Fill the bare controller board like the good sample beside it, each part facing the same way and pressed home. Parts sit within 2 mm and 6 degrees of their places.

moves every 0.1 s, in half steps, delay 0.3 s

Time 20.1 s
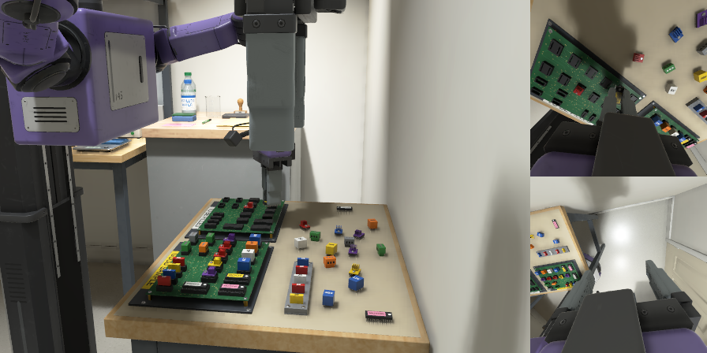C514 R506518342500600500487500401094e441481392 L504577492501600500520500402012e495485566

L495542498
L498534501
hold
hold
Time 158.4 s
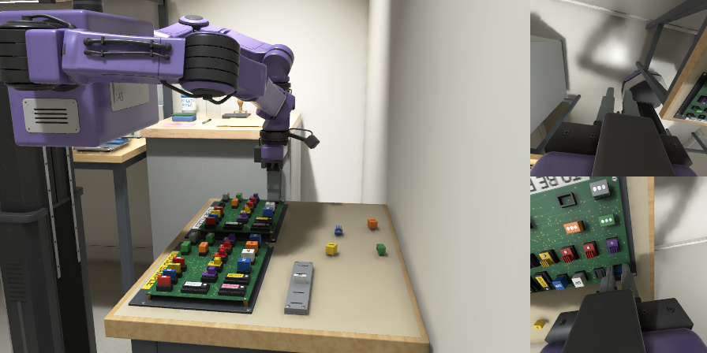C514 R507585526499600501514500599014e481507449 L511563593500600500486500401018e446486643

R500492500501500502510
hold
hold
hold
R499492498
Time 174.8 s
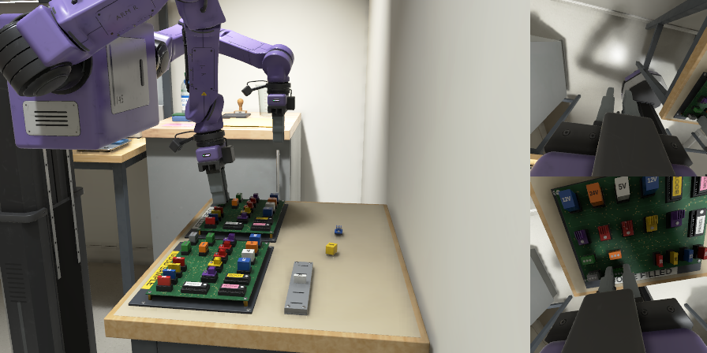C514 R477585518515599496486498401018e470467465 L511563593500600500486500401018e446487643

R500490500498500501510
hold
hold
hold
R499494498500500500500
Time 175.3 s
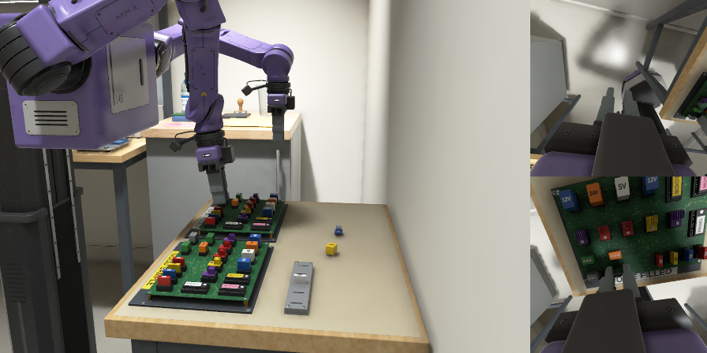C514 R477584519515599496486498401028e470467465 L511563593500600500486500401018e446487643

R500478500
R503468490
R506472476501500502500
R515470451501500504532e497486432
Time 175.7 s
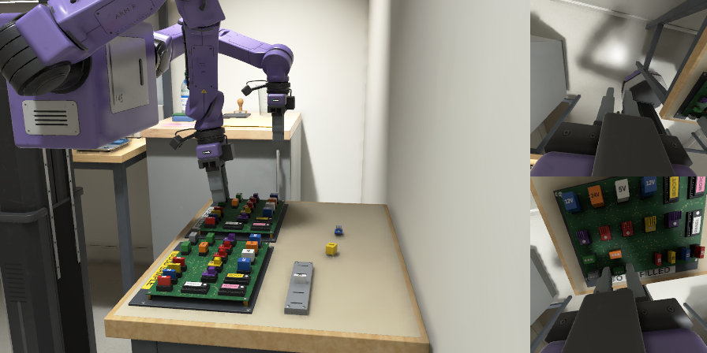C514 R477582518515599495486497401028e469466464 L511563593500600500486500401018e446487643

R527454422503500507500e490482394
R537436397504500509500e478478358
R542424378503500512500e460480340
R543426369503500512500e448492338
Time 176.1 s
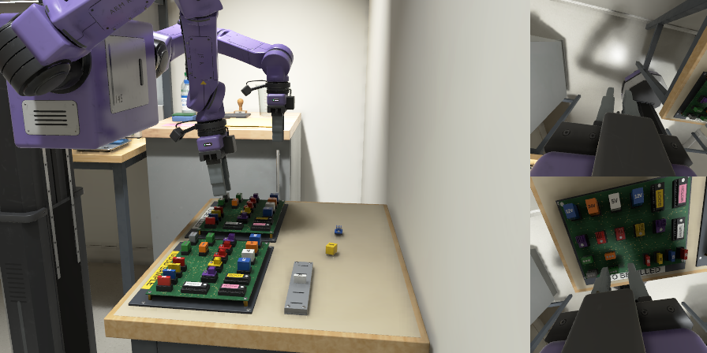C514 R479577512513599496486498401060e468463454 L511563593501600500486500401018e446487643

R544430366503500514500e438504344
R541440372503500512500e436512366
R539452381503500512500e439516391
R532462401502500510500e449516421
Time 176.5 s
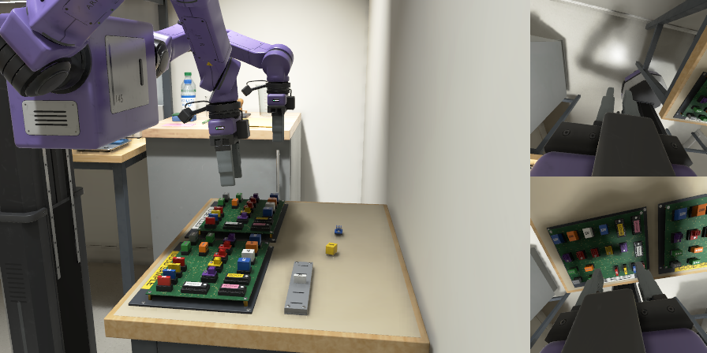C514 R487564491507600499486500401060e461461427 L511563593501600500486500401018e446487643

R524470426e461512446
R516478453500500504500e477508468
hold
hold
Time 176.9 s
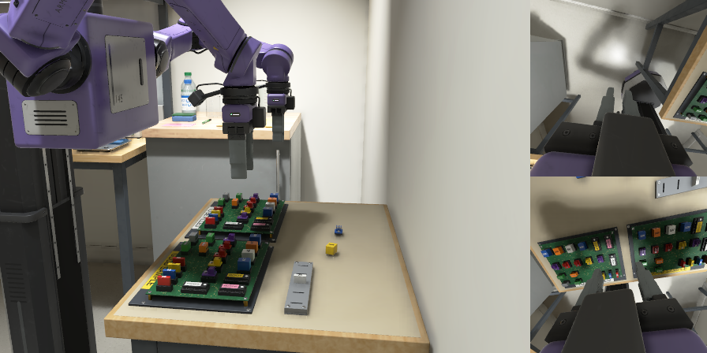C514 R493557474501600501486501401060e451463411 L511563593501600500486500401018e446487643

hold
hold
hold
hold
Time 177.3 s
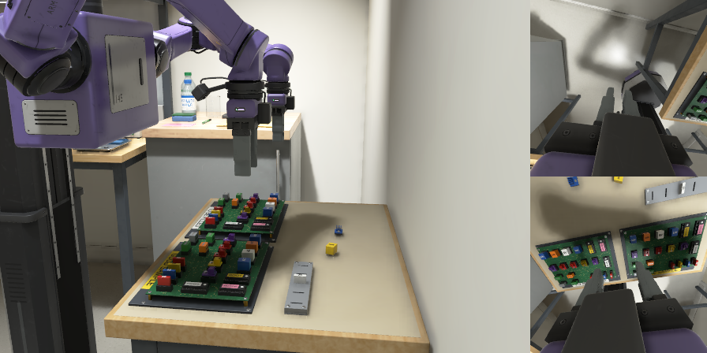C514 R494555471500600500487500401060e450464409 L511563593501600500486500401018e446487643

hold
hold
hold
hold
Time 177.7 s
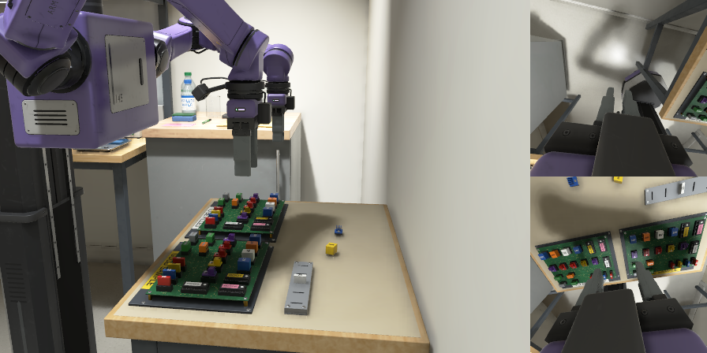C514 R494555471500600500486500401060e450464409 L511563593501600500486500401018e446487643

hold
hold
hold
hold
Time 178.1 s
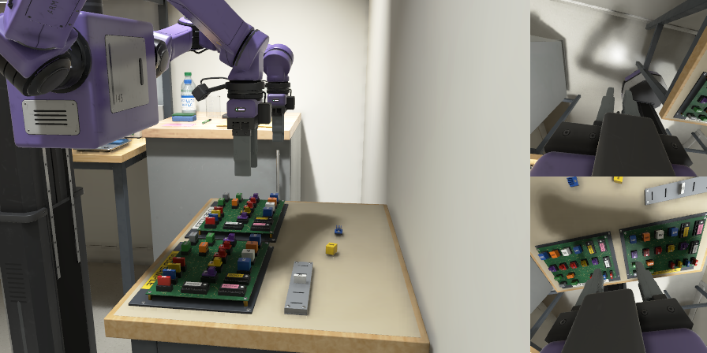C514 R494555471500600500486500401060e450464409 L511563593501600500486500401018e446487643

done
